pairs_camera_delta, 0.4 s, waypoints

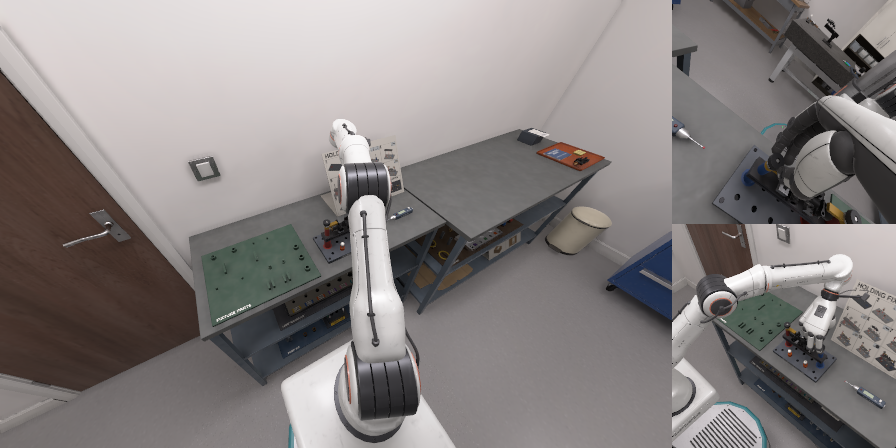R 118 -67 906, 1 72 70, 57 57 -59, 8, tips 10 53 174, 35 86 178, 8 79 174, -14 61 79, -31 59 72. Base. Head -28 45. Camera 745, 0 -71 -70

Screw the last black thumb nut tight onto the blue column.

position x=+4 y=-2 z=+1 rotation rx=+0.0 ry=-0.4 rz=+0.3 grip=+1 thumb thumb_x=+0 thumb_y=-1 thumb_z=+0 index index_x=+0 index_y=+1 index_z=+0 middle middle_x=+0 middle_y=+1 middle_z=+0 ring ring_x=-1 ring_y=+0 ring_z=+0 little little_x=+1 little_y=-1 little_z=+1 | base forward=+0 left=+0 turn_left=+0.0 | head pan=+0.1 tilt=+0.0
